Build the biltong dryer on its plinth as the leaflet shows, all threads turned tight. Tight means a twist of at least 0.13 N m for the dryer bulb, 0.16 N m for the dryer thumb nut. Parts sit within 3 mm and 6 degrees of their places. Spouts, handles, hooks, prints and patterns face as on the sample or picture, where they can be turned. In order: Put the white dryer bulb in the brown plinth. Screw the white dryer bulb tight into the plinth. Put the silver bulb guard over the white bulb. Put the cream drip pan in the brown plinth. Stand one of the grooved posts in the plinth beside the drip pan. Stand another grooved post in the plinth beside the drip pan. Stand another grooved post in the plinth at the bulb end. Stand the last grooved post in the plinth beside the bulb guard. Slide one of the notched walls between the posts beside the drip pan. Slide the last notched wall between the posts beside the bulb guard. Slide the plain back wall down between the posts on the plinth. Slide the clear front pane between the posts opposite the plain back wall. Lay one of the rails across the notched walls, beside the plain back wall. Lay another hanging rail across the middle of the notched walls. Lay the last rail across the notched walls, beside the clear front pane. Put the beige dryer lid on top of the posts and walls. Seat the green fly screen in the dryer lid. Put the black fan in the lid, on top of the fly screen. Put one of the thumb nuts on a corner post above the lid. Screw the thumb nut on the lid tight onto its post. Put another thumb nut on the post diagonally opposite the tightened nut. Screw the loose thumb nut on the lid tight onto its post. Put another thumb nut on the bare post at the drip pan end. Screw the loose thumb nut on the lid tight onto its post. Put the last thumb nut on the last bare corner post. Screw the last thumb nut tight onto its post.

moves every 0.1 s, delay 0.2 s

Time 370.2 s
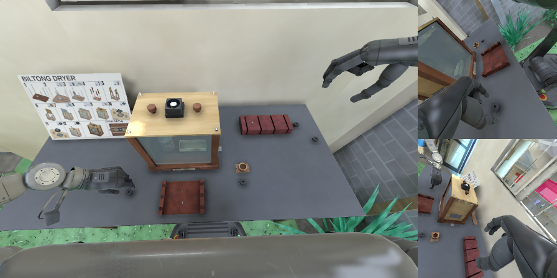C556 R588562327483598511417479552060t515509625i524584625m506584626r490540566l478539560e645549246 L429643283500600500405500469023t515480625i515426625m506457574r490460566l479461559e370550225 E498554

hold
L500500501
L500500502
L501500502
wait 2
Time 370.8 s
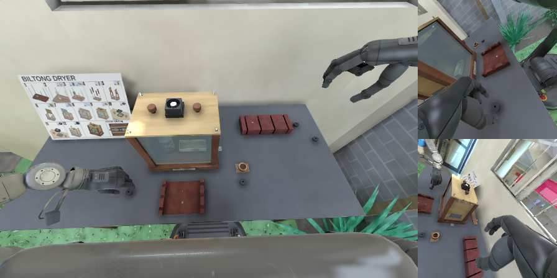C556 R588562327482598511417479552060t515509625i524584625m506584626r490540566l478539560e645549246 L429643283500600500405500468023t515480625i515426625m506457574r490460566l479461559e370550226 E498554

hold
L499504501
L499509501
L500514501
L500516501
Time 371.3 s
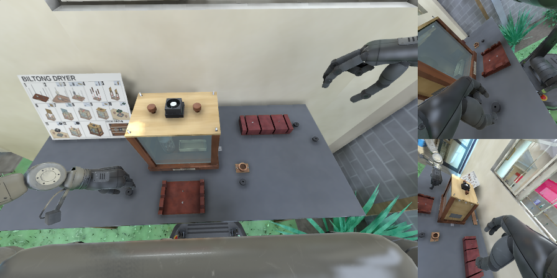C556 R588562327482598511417479552060t515509625i524584625m506584626r490540566l478539560e645549246 L429643283500600500405500468023t515480625i515426625m506457574r490460566l479461559e370551226 E498554

L500513501
L500509501
hold
hold
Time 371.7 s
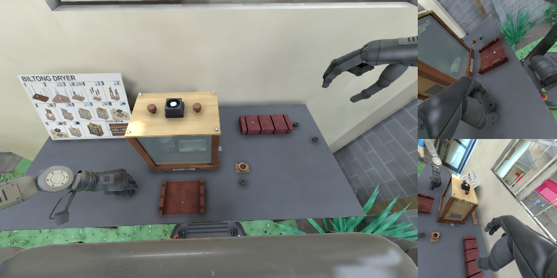C556 R588562327483598511417479552060t515509625i524584625m506584626r490540566l478539560e645549246 L429650283500600500405500468023t515480625i515426625m506457574r490460566l479461559e370554229 E498554

Lt500497500i500503500
Lt500495500i500505500
Lt500495500
Lt500495500i500505500
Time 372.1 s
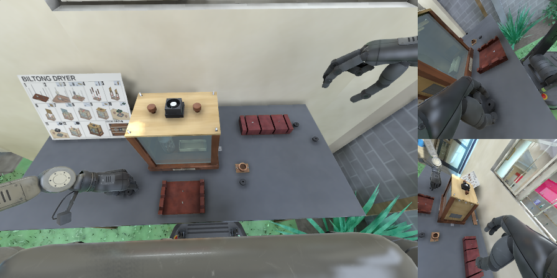C556 R588562327482598511417479552060t515509625i524584625m506584626r490540566l478539560e645549246 L429651283500600500405500468022t515479625i515427625m506457574r490460566l479461559e370555229 E498554

Lt500495500i500505500
Lt500495500i500505500
Lt500495500i500505500
Lt500500499i500501500
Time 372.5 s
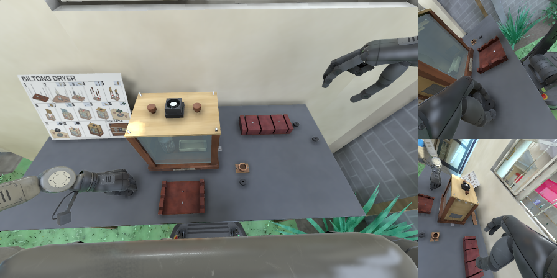C556 R588562327482598511417479552060t515509625i524584625m506584626r490540566l478539560e645549246 L429651283500600500405500468012t515472625i515433626m506457574r490460566l479461559e370555229 E498554

Lt500496499i500505499m500500499r500500499
Lt500491497i501509497m500500497r500500497l500500498
hold
L500500500i501509498m500500497r500500497l501500497
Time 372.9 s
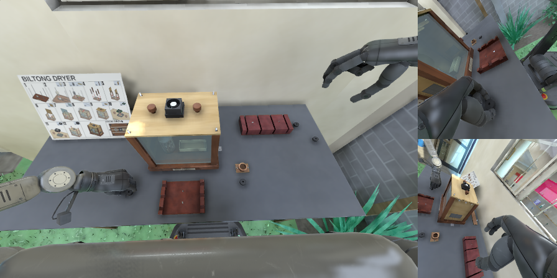C556 R588562327482598511417479552060t515509625i524584625m506584626r490540566l478539560e645549246 L429651283500600500405500468010t515471624i515435626m506457574r490460566l479461559e370555229 E498554

Lt501491498m500500497r500500497
Lm500500497r500500497l501499497
Lm500500497r500500497
hold
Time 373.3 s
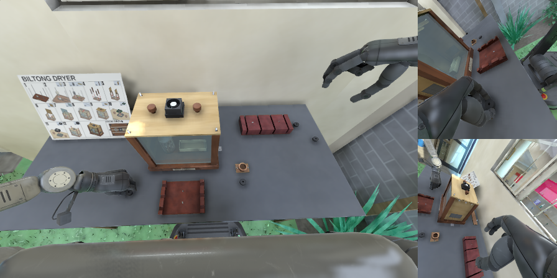C556 R588562327482598511417479552060t515509625i524584625m506584626r490540566l478539560e645549246 L429651283500600500405500468009t515470624i515436626m507456570r490460562l479461556e370555229 E498554

L500498501m500500497r500499497l500500498
L500495501
L500489501m500500497l500499498
L500482500
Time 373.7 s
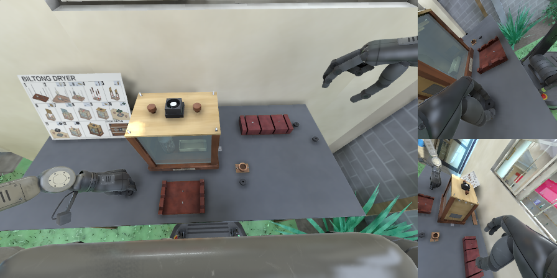C556 R588562327483598511417479552060t515509625i524584625m506584626r490540566l478539560e645549246 L429650283500600500405500468009t515470624i515436626m507456567r491460559l479460553e370555229 E498554

L500474500m500499498r499499499l500499499
L499466501
L500458501
L501454501m500499499r500499499l500499499e502485479
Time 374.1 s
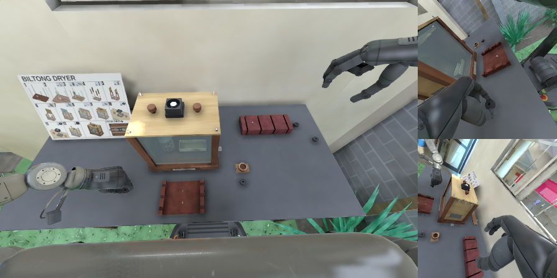C556 R588562327483598511417479552060t515509625i524584625m506584626r490540566l478539560e645549246 L429641283500600500405500468010t515470624i515436626m507456564r490459557l479459552e370551226 E498554

L502450504
L504449507
L508451512
L512453518
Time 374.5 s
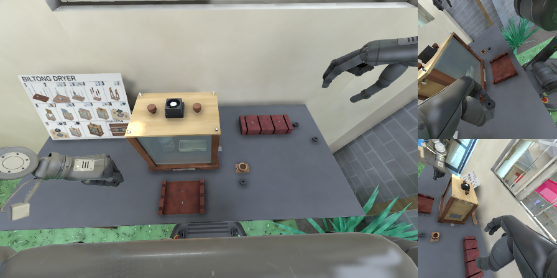C556 R588562327482598511417479551060t515509625i524584625m506584626r490540566l478539560e645549246 L430620285500600501405500468010t515470624i515436626m507454563r490458556l478458551e371544218 E498554

L516455524
L518458527
L519459528
L518460528
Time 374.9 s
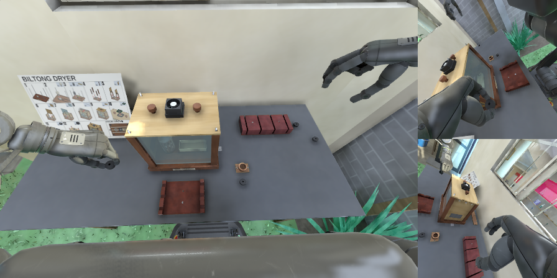C556 R588562327483598511417479552060t515509625i524584625m506584626r490540566l478539560e645549246 L435600293500600500405500468010t515470624i515436626m507454563r490458556l478458551e371546221 E498554

L517463526
L516466523e507507543
L515472520
L513480517
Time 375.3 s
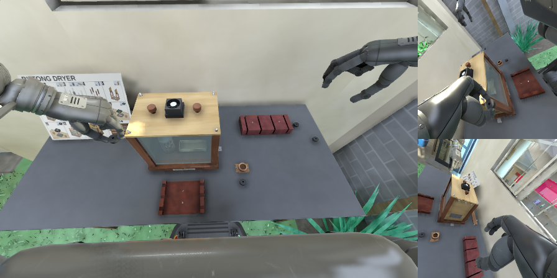C556 R588562327483598511417479552060t515509625i524584625m506584626r490540566l478539560e645549246 L443583304500600500405500468010t515470624i515436626m507454563r490458556l478458551e371554240 E498554

L509495513
L504509508
L502514504
L500511501
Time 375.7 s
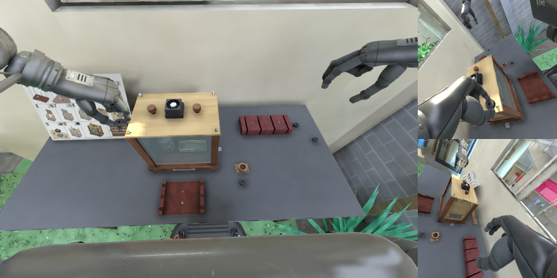C556 R588563327482598511417479552060t515509625i524584625m506584626r490540566l478539560e645549246 L448577311500600500405500468010t515470624i515436626m507454563r490458556l478458551e373556254 E498554

L500507500
L500504500
L499502500
L499500500
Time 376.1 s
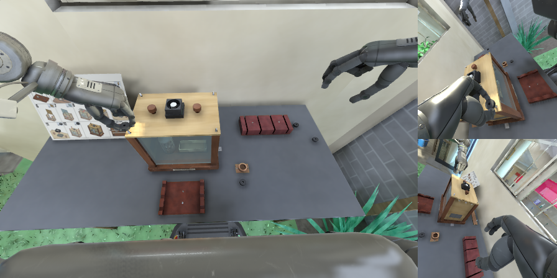C556 R588562327482598511417479552060t515509625i524584625m506584626r490540566l478539560e645549246 L448582311500600500405500468010t515470624i515436626m507454563r490458556l478458551e374557254 E498554

hold
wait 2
L500500500
L500502500
L499503500
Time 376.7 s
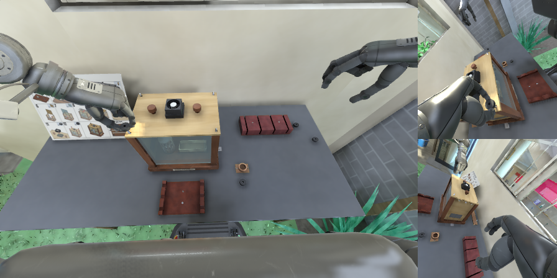C556 R588562327482598511417479552060t515509625i524584625m506584626r490540566l478539560e645549246 L448582311500600500405500468010t515470624i515436626m507454563r490458556l478458551e374557253 E498554

L499504500
L499505499
L499505499
L500504500
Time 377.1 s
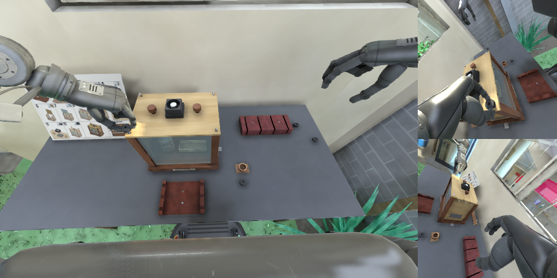C556 R588562327482598511417479552060t515509625i524584625m506584626r490540566l478539560e645549246 L448584311500600500405500468010t515470624i515436626m507454563r490458556l478458551e373557253 E498554

L500504501
L500504500
hold
hold
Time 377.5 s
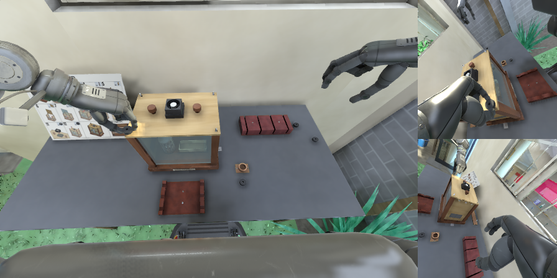C556 R588562327482598511417479552060t515509625i524584625m506584626r490540566l478539560e645549246 L448586311500600500405500468011t515471624i515436626m507454563r490458556l478458551e373558252 E498554

Lt500494499i501507498r500499500
Lt500498500i500502500
Lt500501500i500499500r500501500
Lt500501500i500498500r500501500
Lt500502500i500498500
Lt500502500i500497500
Lt500505500i500494500m500500502r500500501l500501501
Lt500505500i500494500m500501505r500502503
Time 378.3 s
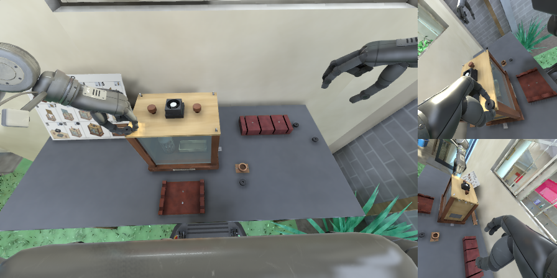C556 R588562327482598511417479552060t515509625i524584625m506584626r490540566l478539560e645549246 L448586311500600500405500468014t515473625i515434626m507454563r490458556l478458551e373558252 E498554

Lm500500506r500501506l500501504
Lm500500506r500501504l500501503
Lm500501505r500500503l501502506
Lm499501504r500500502l501501504
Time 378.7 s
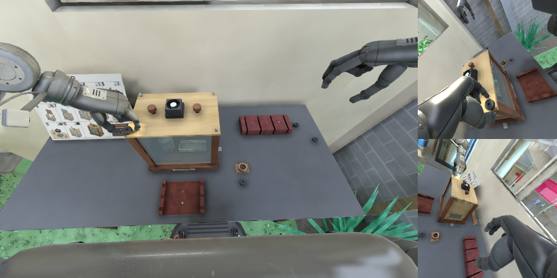C556 R588562327482598511417479552060t515509625i524584625m506584626r490540566l478539560e645549246 L448586311500600500405500468022t515478625i515428626m507455568r490460560l478459553e373558252 E498554

L498500500m499501504r500500502l501501504
L495501499m500500502r500500502
L491501496r500500502
L491500488r500500502l500500501
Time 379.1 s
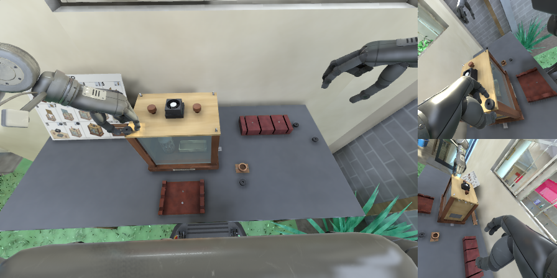C556 R588562327482598511417479552060t515509625i524584625m506584626r490540566l478539560e645549246 L448587311500600500405500468022t515478625i515427626m506456573r490460563l479461558e373558252 E498554

L492500482
L485500486i501505499
L477499495i501507499
L479499510i500508499
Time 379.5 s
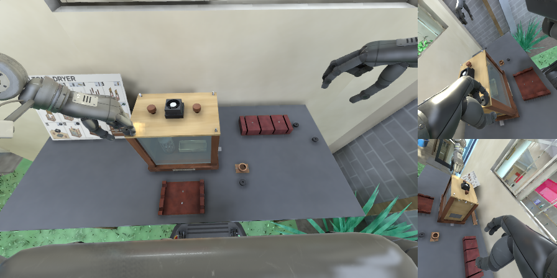C556 R588563327482598511417479552060t515509625i524584625m506584626r490540566l478539560e645549246 L444587306500600500405500469024t515478625i515422626m507456574r490460565l479461560e371556245 E498554

L487500523i499507499
L503500525
L517501518i498498500
L522500503i498493501
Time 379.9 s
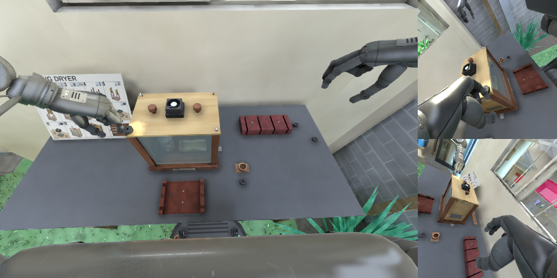C556 R588562327483598511417479551060t515509625i524584625m506584626r490540566l478539560e645549247 L438587311500600500405500469018t515479625i516434624m507456574r490460565l479461560e371555243 E498554

L520500489i499491502
L511500478i499491502
L501500473i500497500
L487499481i501502500
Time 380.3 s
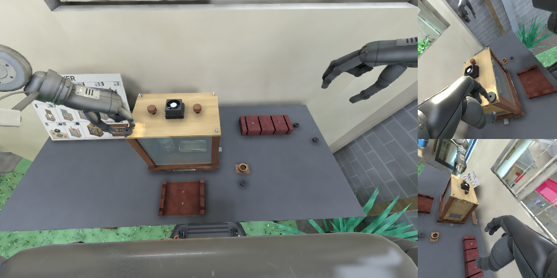C557 R588563327483598511417480552060t515509625i524584625m506584626r490540566l478539560e645549245 L445587310500600500405500468023t515478625i514425626m507456574r490460566l479461560e373558248 E498554

L477500494i501506499
L479500511i501508499
L487500524i500509499
L502500527i498503500
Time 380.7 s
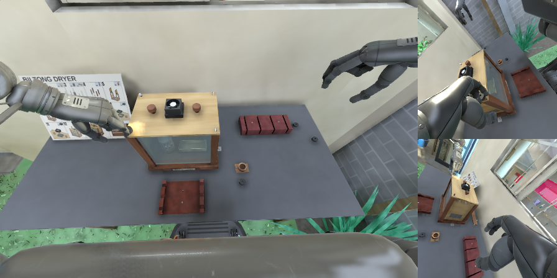C556 R588562327482598511417479551060t515509625i524584625m506584626r490540566l478539560e644549247 L439587305500600500405500469024t515479625i516423626m507456574r490460566l479461560e370555241 E498554

L517501519e506505525
L522500503i498495501e503502514
L520500488i499492501
L511500479i499492501
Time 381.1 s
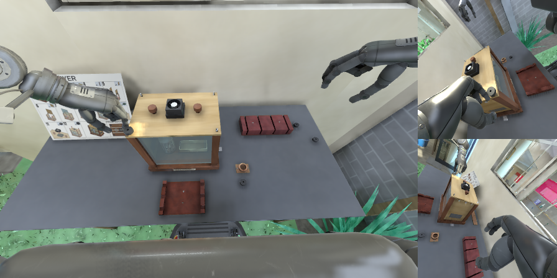C556 R588562327483598511417480552060t515509625i524584625m506584626r490540566l478539560e645549246 L442587313500600500405500468018t515479625i515435624m507456574r490460566l479461560e373557248 E498554

L500500474
L486499482i501502500
L477500494i502506499
L479500510i501508499
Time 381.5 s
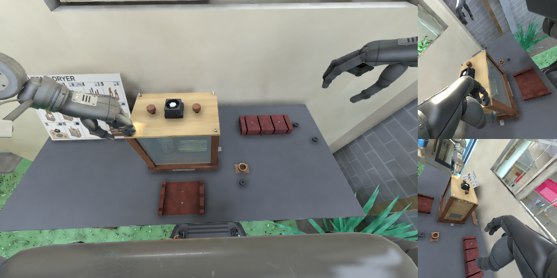C556 R588562327482598511417479552060t515509625i524584625m506584626r490540566l478539560e644549246 L444587306500600500405500468025t515478625i513421626m507456574r490460566l479461560e371556245 E498554

L485500523i500509499
L492500521i499504499
Li499500500
Li499498500
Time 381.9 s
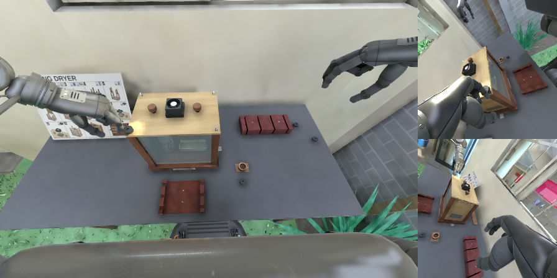C556 R588562327483598511417479551060t515509625i524584625m506584626r490540566l478539560e645549247 L437587310500600500405500469020t515479625i516430625m507456574r490460566l479461560e371555243 E498554

Li499497501
hold
hold
hold
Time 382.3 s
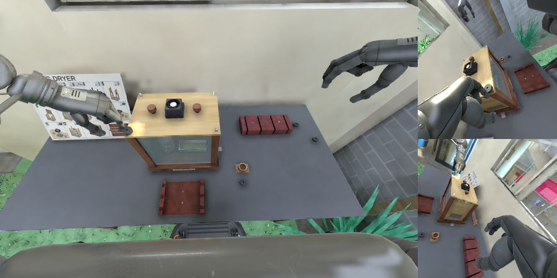C556 R588562327482598511417479552060t515509625i524584625m506584626r490540566l478539560e645549246 L437587310500600500405500468021t515478625i515429625m507456574r490460566l479461560e371556244 E498554

hold
Li500499500
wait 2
L501500501
L503500502
L504500503i500498500
L505500504
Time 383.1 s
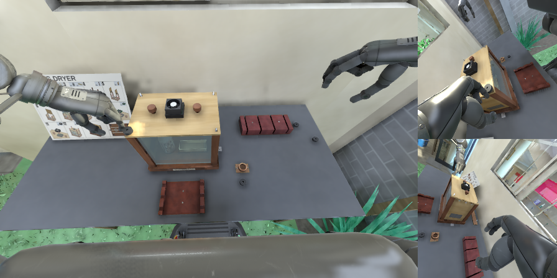C556 R588562327483598511417479552060t515509625i524584625m506584626r490540566l478539560e645549246 L437587311500600500405500468021t515478625i515429625m507456574r490460566l479461560e371556244 E498554

L506500504i499495501
L507500503i499494501
L508500501i499493501
L508499500
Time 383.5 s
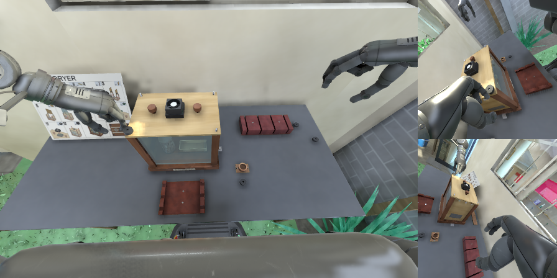C556 R588562327483598511417479552060t515509625i524584625m506584626r490540566l478539560e645549246 L439587312500600500405500468020t515478625i515431625m507456574r490460566l479461560e372556246 E498554

L507499499i500494500
L507499498
L507499496i501496500
L507499495
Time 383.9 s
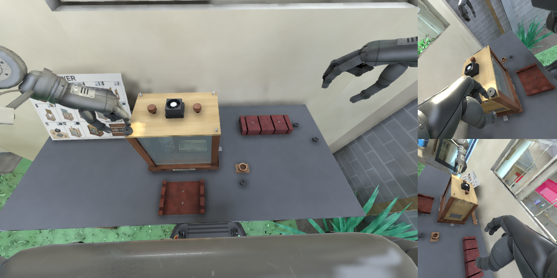C557 R588562327483598511417479552060t515509625i524584625m506584626r490540566l478539560e645549246 L441587313500600500405500468022t515478625i514428625m507456574r490460566l479461560e373557248 E498554

L507499495
L505499494i502502500
L503499494i502504500
L503500494i502505500
